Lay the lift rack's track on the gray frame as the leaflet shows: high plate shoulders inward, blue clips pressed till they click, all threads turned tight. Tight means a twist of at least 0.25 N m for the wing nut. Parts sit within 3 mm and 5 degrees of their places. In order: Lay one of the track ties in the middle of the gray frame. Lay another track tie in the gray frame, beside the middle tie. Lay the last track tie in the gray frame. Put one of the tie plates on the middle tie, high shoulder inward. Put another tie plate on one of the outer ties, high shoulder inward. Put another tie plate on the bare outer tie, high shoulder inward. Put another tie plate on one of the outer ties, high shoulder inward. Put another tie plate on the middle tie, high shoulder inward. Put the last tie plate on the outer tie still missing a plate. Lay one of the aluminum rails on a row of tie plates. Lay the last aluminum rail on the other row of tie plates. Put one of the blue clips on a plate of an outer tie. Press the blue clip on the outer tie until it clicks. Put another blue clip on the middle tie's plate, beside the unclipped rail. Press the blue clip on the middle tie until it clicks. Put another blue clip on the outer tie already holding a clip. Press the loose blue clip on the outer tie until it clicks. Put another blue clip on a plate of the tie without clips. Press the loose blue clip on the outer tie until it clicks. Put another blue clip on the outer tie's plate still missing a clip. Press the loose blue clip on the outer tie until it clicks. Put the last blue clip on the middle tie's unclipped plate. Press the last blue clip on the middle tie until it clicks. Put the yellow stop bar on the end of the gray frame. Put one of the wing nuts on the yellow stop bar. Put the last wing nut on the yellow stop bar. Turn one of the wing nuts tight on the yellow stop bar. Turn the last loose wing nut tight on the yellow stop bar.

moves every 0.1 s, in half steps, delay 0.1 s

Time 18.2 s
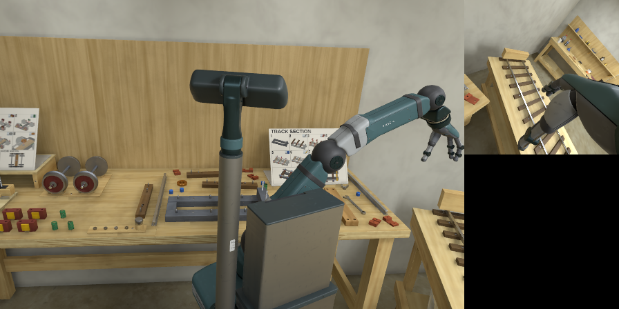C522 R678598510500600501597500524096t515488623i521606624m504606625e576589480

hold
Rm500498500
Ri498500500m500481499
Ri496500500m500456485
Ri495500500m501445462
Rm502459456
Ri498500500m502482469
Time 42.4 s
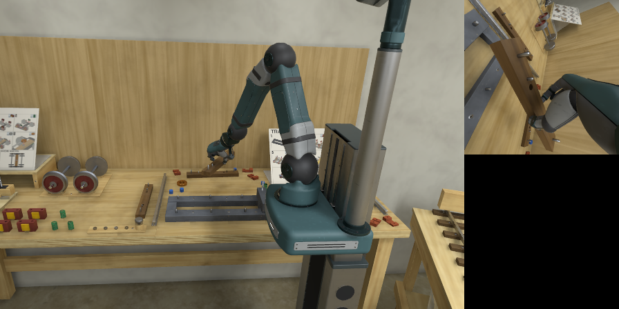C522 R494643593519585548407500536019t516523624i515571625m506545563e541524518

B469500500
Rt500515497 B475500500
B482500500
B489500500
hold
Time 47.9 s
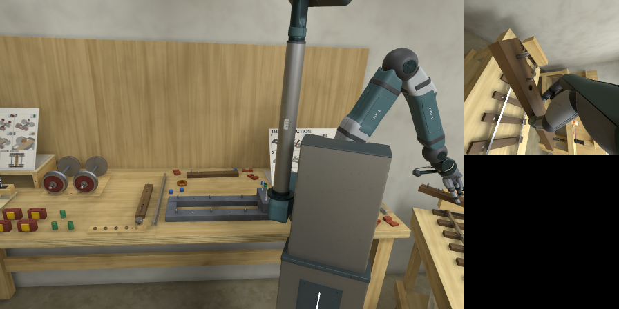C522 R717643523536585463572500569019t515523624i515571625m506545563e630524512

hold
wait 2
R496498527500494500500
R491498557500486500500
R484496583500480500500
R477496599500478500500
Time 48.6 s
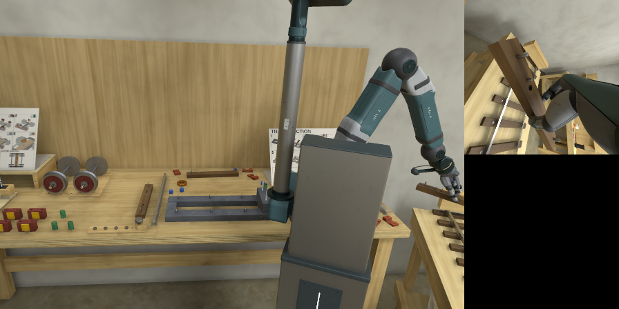C522 R717643529538585464569500572019t515523624i515571625m506545563e629524514

R471496607500476500500
R466496610500474500500
R460496610500474500500
R454494607501474501500
R449494604503474500500
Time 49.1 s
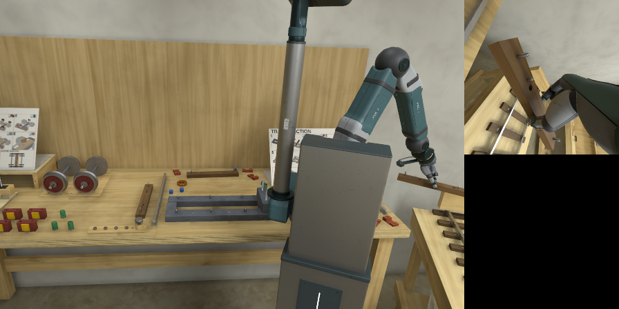C522 R709642555545585473551500586019t515523624i515571625m506545563e627524521

R444494603501474499500
R440496602500474500500
R436496600501474501500
R429496596501474501500
R425494592501474499500
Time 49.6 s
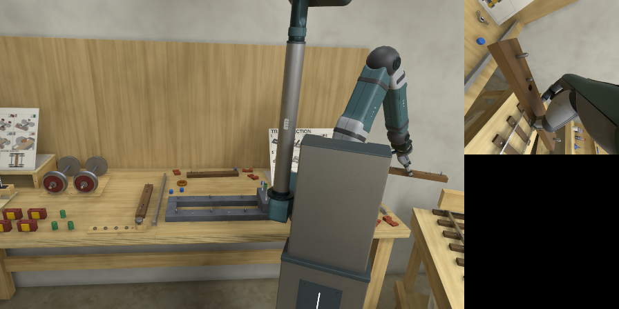C522 R696641581549586485530500595019t515523624i515571625m506545563e622524527

R420494587501472499500
R416496586500474500500
R412496582501474501500
R409496576501474501500
R406494570501474501500
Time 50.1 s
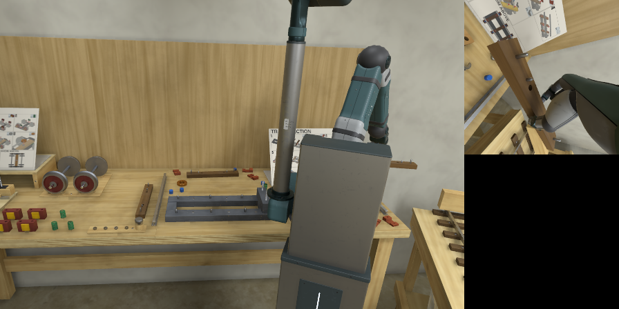C522 R676640603552585497506500600019t515523624i515571625m506545563e617524533

R404494568501474501500
R399496563500474500500t502516496
R397496558500474500500
R394496552501474501500
R391494549501474501500
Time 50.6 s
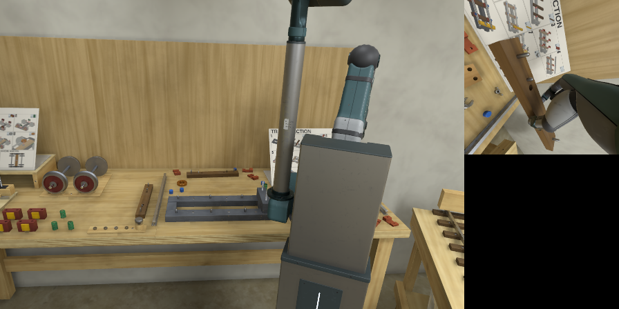C522 R652639619551586509483500599019t516523624i515571625m506545563e610524537

R388494543501474501500
R388494538500474500500
R387496531500474500500
R385496526501474501500
R383496521501474501500
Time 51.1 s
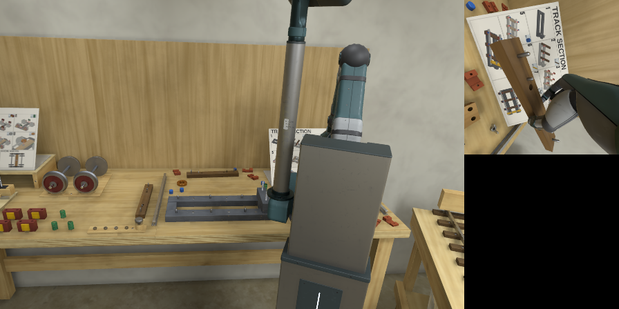C522 R624638630548586521461500592019t516523624i515571625m506545563e603524539

R383494518501474501500
R381494511501474501500
R381496505500474500500
R383496498500474500500
R383496492500474500500
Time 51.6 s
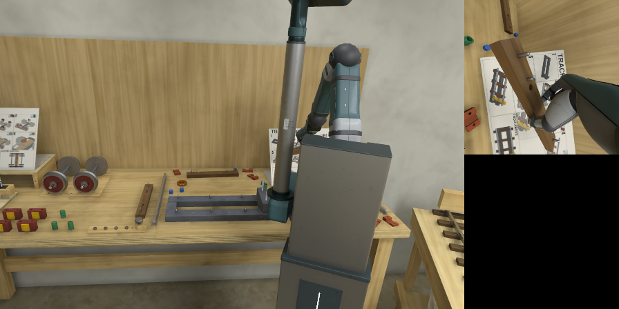C522 R595637634541585531441499581019t516523624i515571625m506545563e595524539

R383494487501474501500
R381494483501474501500t500515496
R384496477499474501500
R386498473499474501500
R386498467501474501500
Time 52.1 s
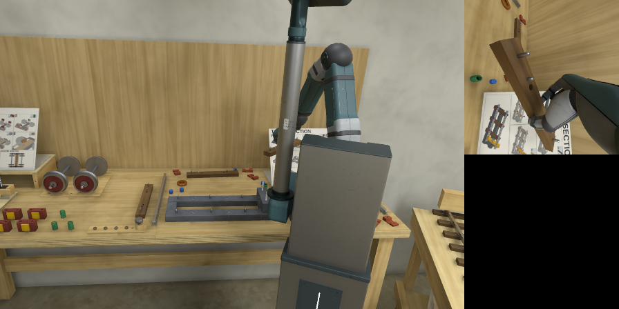C522 R566636631533585540424499565019t516523624i515571625m506545563e588523538

R388500461501474501500
R391508456499474501500
R394516453499476501500
R397528450500476503500
R403538447501476501500
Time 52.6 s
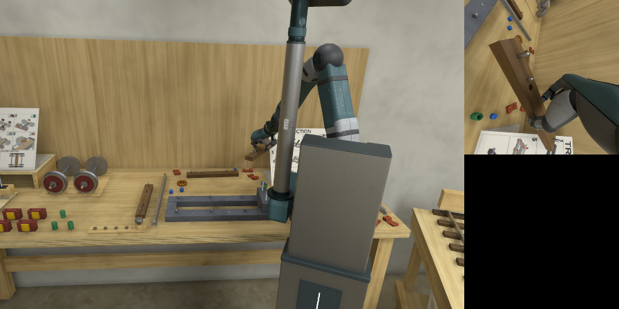C522 R538638622523586546411499546019t516523624i515571625m506545563e580524537

R407544443500476500500
R411546439500476500500
R413546435499476501500
R415546432499478501500
R418546429499478501500
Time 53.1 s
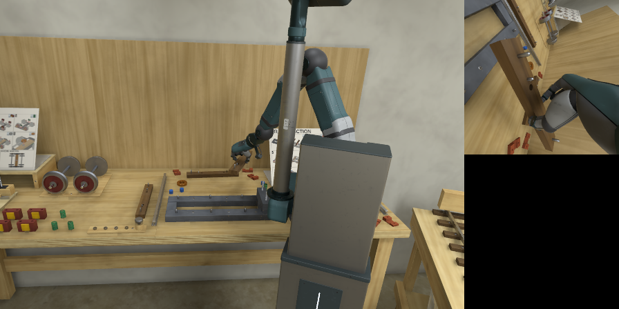C522 R515649608513585550404499527019t516523624i515571625m506545563e568529540

R423546425501476501500
R425546422501476501500
R430546421500478500500
R434546416499478501500
R437544413499478501500
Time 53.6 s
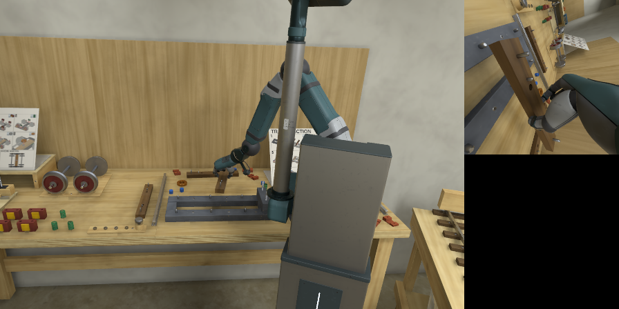C522 R495662589502585552400499506019t516523624i515571625m506545563e554536540

R442542416500478500500
R449538423500480500500
R463534438499484501500
R476528456499490501500
R489518477
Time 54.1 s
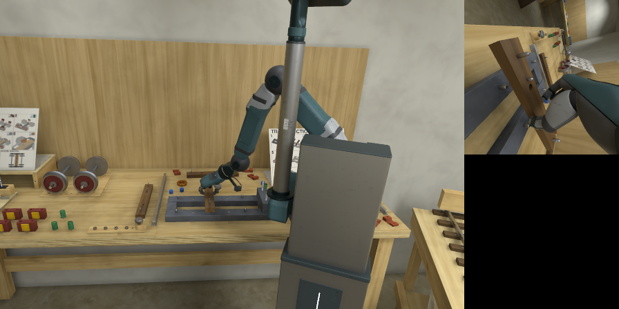C522 R482672570493586551401498489019t516523624i515571625m506545563e542543535

R496506490
hold
hold
R506500503
R511502506500502500500
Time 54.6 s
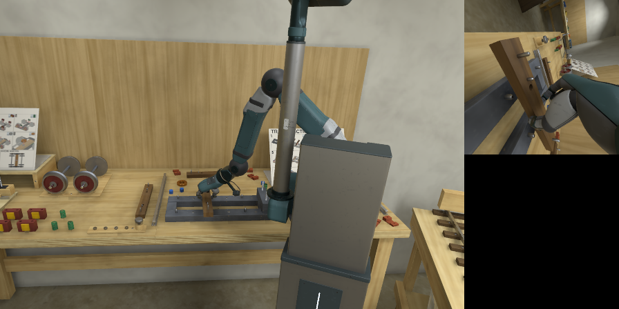C522 R480675567491586551401498487019t516523624i515571625m506545563e540545535

R516504507500504500500
R516504507
R516504507500504500500
R516504507
hold
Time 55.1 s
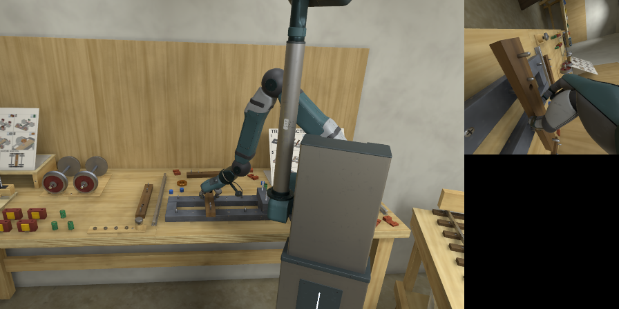C522 R483676569493586551401498489019t516523624i515571625m506545563e540546536

hold
hold
R501500501
R501502501
R501504501
R501506499
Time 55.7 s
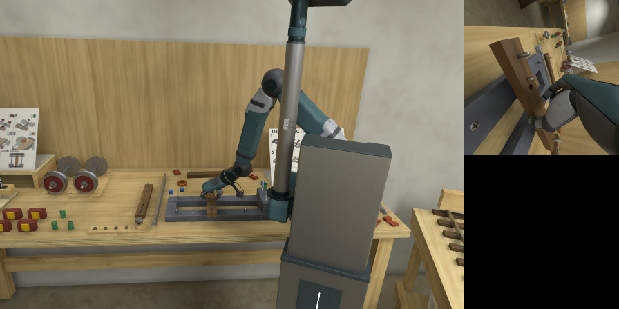C522 R485677569493586551401498490019t516523624i515571625m506545563e540546537

R501508499
R500508500
hold
hold
hold
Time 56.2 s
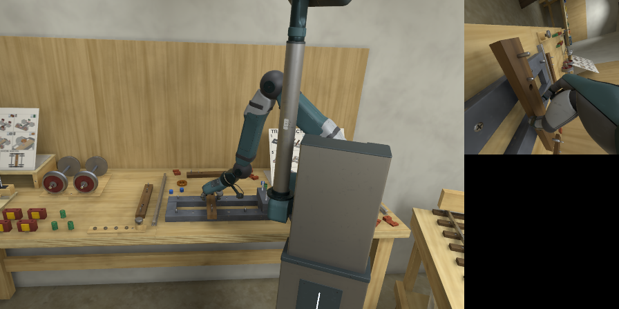C522 R485679569493586551401498490019t516523624i515571625m506545563e539547537

hold
R501506499
R501512499
R500516500501500501500
R500514500t499515497i502485496
R500508500
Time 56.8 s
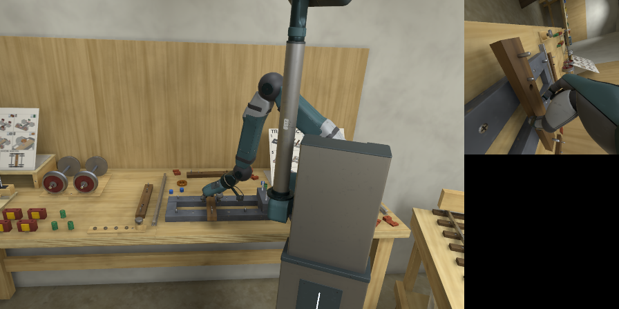C522 R485681569493586551401498490019t516523624i515571625m506545563e537549538

hold
hold
R500502500t500512498i501489498
Rt500504499i500496499
Rt500499500i500501500
Rt500496500i500503500
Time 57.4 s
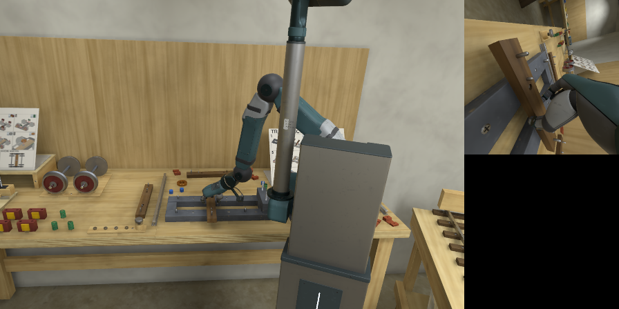C522 R485682569493585551401498490020t515523624i515572625m506545563e537550538

Rt500495500i500504500
R501498499t500491500i500508500m500499505
R500486500t500494500i500505500m500498507
R497474506497502500500t500496500i500504500m500498507
R491468523497506500500m500500506
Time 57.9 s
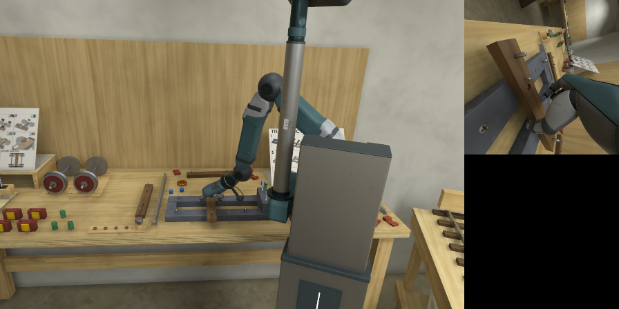C522 R485680570493586551401498490032t515514624i515579625m506543568e537550538

R484466544497510500500m500501504
R477464565496512499500m500501503
R474464579496514499500
R474466588494516500500
R476470592494518500500
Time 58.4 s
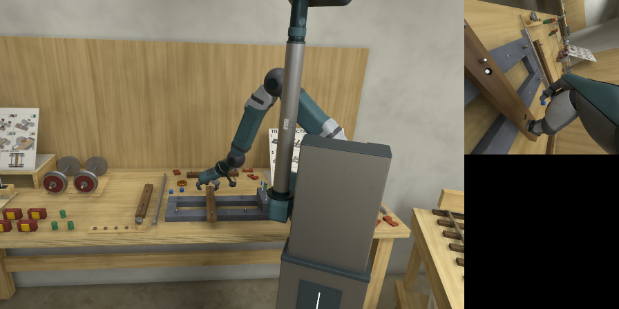C522 R479671584498587549400498500033t515514624i515580625m506543574e542546540

R478480595494518500500
R483492596494518500500
R487506589494516500500
R490514578497514500500
R494516562497510500500
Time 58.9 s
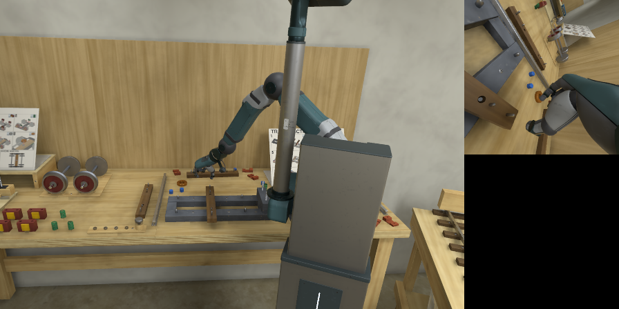C522 R474669608506590543401499516033t515513624i515580625m506543574e543550549

R498512547499508501500
R500506525
hold
hold
R500500500500500500500
hold
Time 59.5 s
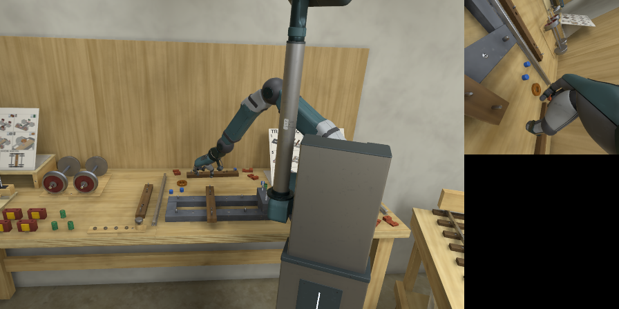C522 R474671616508591542402499520033t515513624i515580625m506543574e542556554

hold
B500500508
B500500523
B500500542
R499500496 B500500556
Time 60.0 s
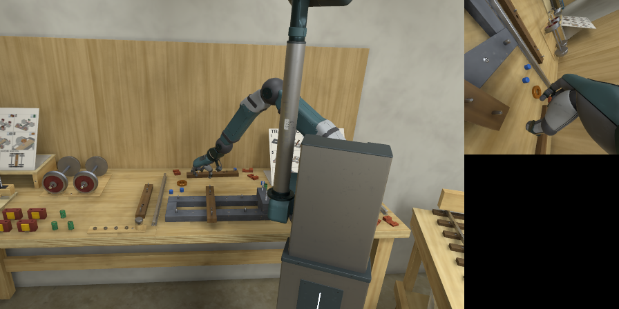C522 R471672613507591542402499518033t515513624i515580625m506543574e541556552

B500500565
R499498499 B500500570
B500500570
B500500566
B500500556
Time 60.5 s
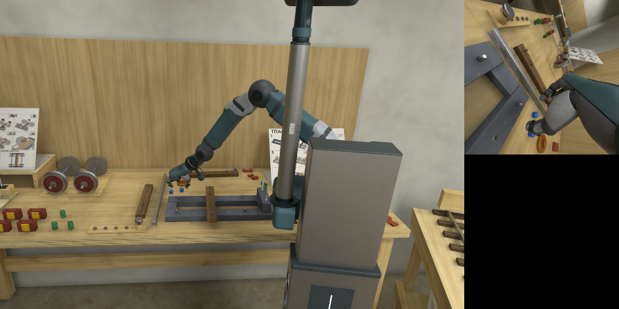C522 R446671581497591542400499495033t515513624i515580625m506543574e528556539

B500500544
R501500501 B500500528
R501500501
R503500503
hold
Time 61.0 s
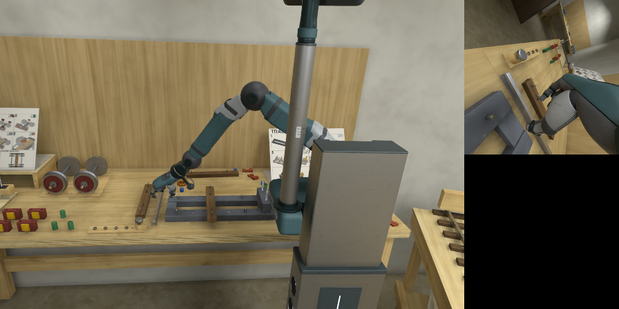C522 R435672560491591541402499481033t515513624i515580625m506543574e522556530

hold
hold
R483504514500502500500
R466508531499504499500
R450514544499506499500
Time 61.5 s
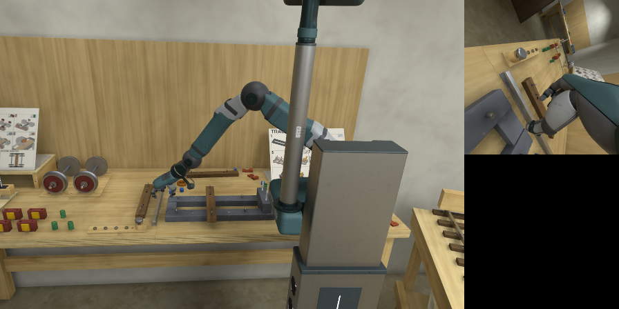C522 R434672562491591541402499482033t515513624i515580625m506543574e522557531

R438516551497506500500
R432516556497508500500
R430516561497508500500
R438514559499506501500
R446514551500504500500
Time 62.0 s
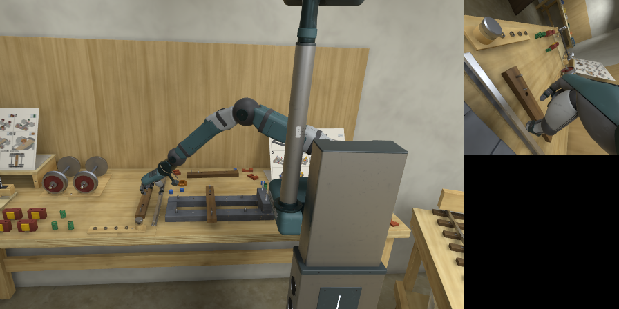C522 R418676576495592539401500488033t515513624i515580625m506543574e516574536

R460516537500504500500
R474516525
R487510513
hold
hold
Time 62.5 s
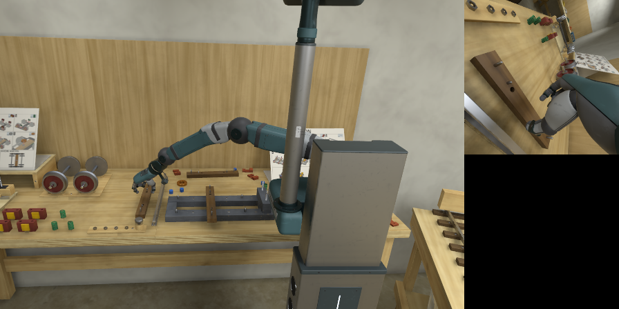C522 R409680584497592539400501491033t515513624i515580625m506543574e512590540

hold
hold
R500512500
R500524500
R500532500
R500530500
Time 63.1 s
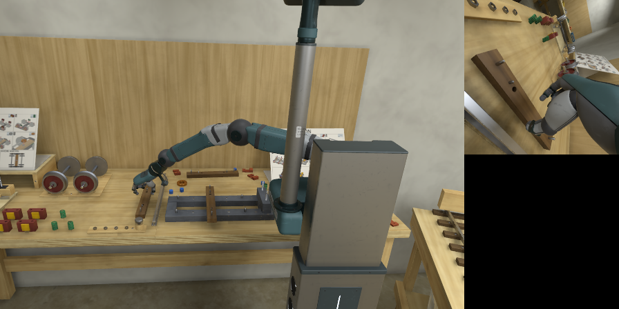C522 R409682584496592539400500491033t515513624i515580625m506543574e512593540

R500528500
R500528500
R500518500
hold
hold
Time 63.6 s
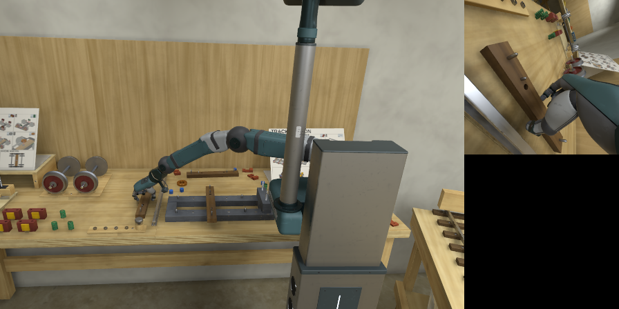C522 R409689584497592539400500491033t515513624i515580625m506543574e512599540

Rt500505500i500495500
hold
Rt500505500i500495500
Rt500504500i500495500
Rt500504500i500495500
Rt500504500i500495500
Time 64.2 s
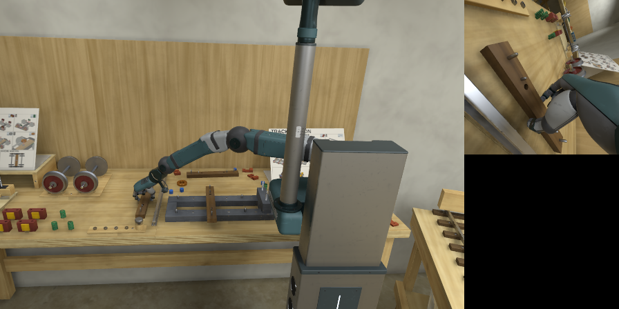C522 R409689584496592539400500491025t515519624i515574625m506543574e512599540

Rt500504500i499500500
Rt500500499i500499500
Rt500505499i501493499m500500499
Rt501511498i502487497m500500497
Rt501515497i502484496
Rm500500497
R500496500t501516497i501485497m500500497
R501486499m500500497
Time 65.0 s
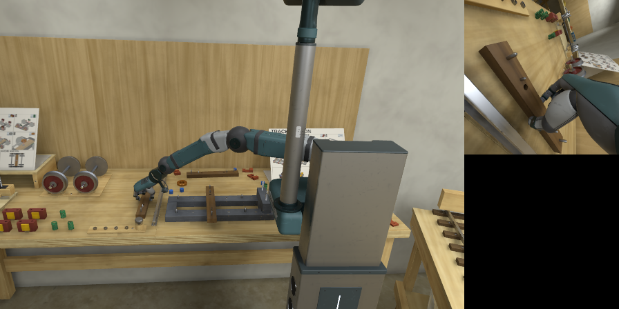C522 R409689584496592539400500491019t515522624i516570625m506544571e512599540

R506472497m500500497
R524464490
R547464479t501515497m500500497
R569464468
R586462459i503484496m500500497
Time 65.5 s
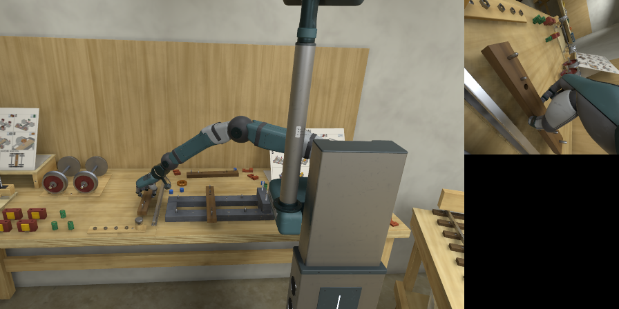C522 R414683582496592539400500491019t515523624i515570626m506544567e513586540

R599466455
R602470455499502499500
R598478457m500501499
R589484462499500499500
R569496471
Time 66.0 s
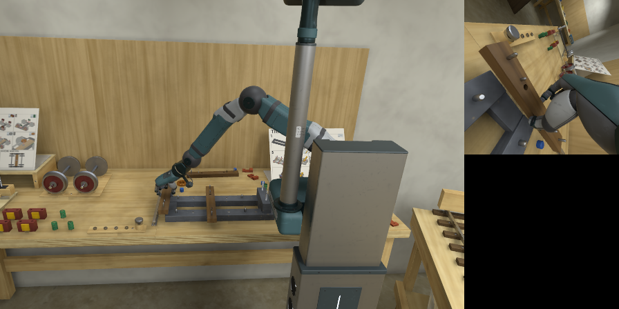C522 R438675571495592539400499491019t515523624i516570626m506544563e522559535

R547504482
R524506490
hold
hold
hold
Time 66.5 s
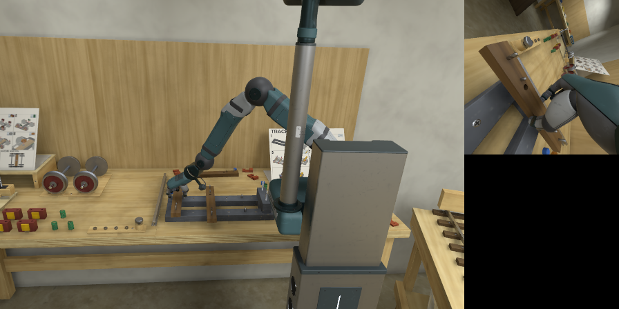C522 R449675566496592539400499491020t515523624i516570626m506545563e526553534

R499504501499502501500
R499508501
R500508503499502501500
hold
R500502500
